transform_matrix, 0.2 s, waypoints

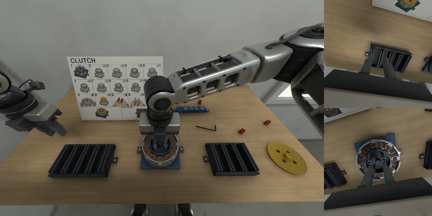R 302 7 949, 1 0 -100, 1 -100 0, 26. L 310 360 982, 0 0 -100, 0 -100 0, 30. Base. Head 0 47. Camera 120 0 1307, 68 0 -73, 0 -100 0
right matrix: 1.000 0.010 0.007 0.302 0.010 -1.000 0.001 0.007 0.007 -0.001 -1.000 0.949; gripper: 0.026
left matrix: 1.000 -0.001 -0.004 0.310 -0.001 -1.000 0.002 0.360 -0.004 -0.002 -1.000 0.982; gripper: 0.030
base: 0.000 0.000 0.000
head: 0.001 0.821

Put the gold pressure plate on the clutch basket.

right matrix: 1.000 0.009 0.006 0.302 0.009 -1.000 0.000 0.007 0.006 0.000 -1.000 0.973
